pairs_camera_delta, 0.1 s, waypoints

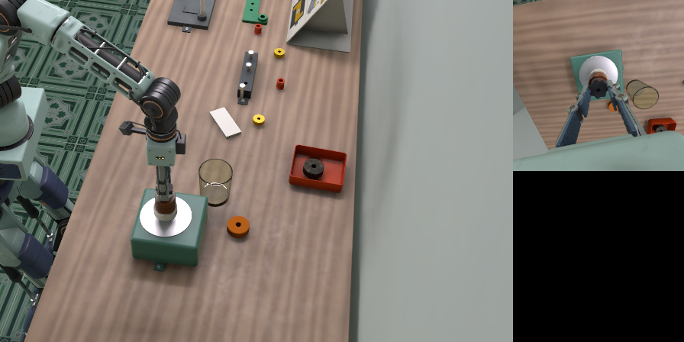R -216 33 1639, -7 64 76, 0 -76 64, 37. Base. Camera 2388, 7 -64 -76

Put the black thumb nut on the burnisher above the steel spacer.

position x=+0 y=+0 z=+2 rotation rx=-0.9 ry=+8.6 rz=+10.3 grip=-9 | base forward=+0 left=+0 turn_left=+0.0
